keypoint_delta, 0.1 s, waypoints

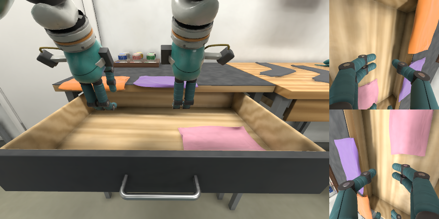R 38 126 315, -1 86 51, 3 51 -86, 36, tips 0 -27 146, 12 26 147, -12 26 147. L -141 130 315, 0 85 52, 0 -52 85, 35, tips 0 27 146, 12 -26 147, -12 -25 147. Base. Head 0 29. Camera 944, 0 48 88, 100 0 0

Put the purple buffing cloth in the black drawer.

R532521510498458534497473557t500501500i500500500m500500500 L531521510501455535502470558t500500500i500500500m500500500 B500500500 E500500
